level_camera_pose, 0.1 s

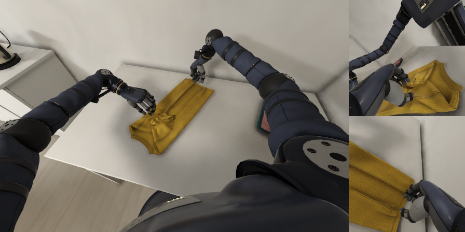R 139 478 590, 26 93 -25, -67 37 64, 26, tips 15 26 124, 21 68 125, 4 67 125, -13 68 121, -28 70 109. L -122 470 354, 43 89 -18, -82 46 34, 27, tips 15 -26 124, 21 -67 125, 4 -68 125, -12 -68 122, -28 -70 109. Base. Head -22 54. Camera 535, 0 81 58, 100 0 0
R535620398526593475433537564026t500500500i500500500m500500500r500500500l500500500 L469617339543589482418546534027t500500500i500500500m500500500r500500500l500500500 B500500500 E500500

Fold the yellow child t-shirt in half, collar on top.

R535616398521595478436531570027 L469614340538592487413540529026i500499500 E501500
